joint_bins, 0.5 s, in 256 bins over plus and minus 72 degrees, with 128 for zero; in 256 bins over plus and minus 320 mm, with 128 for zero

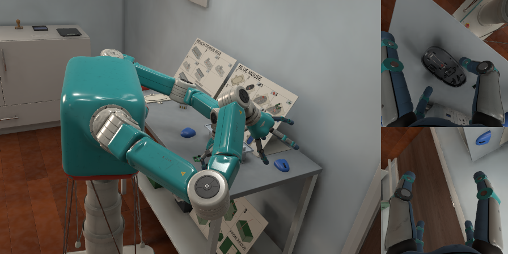R joints 57 67 -24 125 53 -94 33, 523 -313 270, 77 -5 -64, 60 38 70, 126, tips 0 -73 123, 72 0 123, 0 72 123, -72 0 123. L joints 81 -1 -62 67 69 -97 81, 415 -106 39, 1 1 -100, -100 -3 -1, 74, tips 0 44 123, 97 0 108, 0 -44 123, -97 0 108. Torso joints 394. Base. Camera -7 -1124 795, 25 84 -48, 97 -24 10

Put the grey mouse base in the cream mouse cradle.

128 128 128 128 128 128 128 255 128 128 128 128 128 128 128 128 128 128 128 128 125 127 124 126 127 132 127 114 128 124 128 128 128 128 128 133 128 128 128 128 128 128 128 128
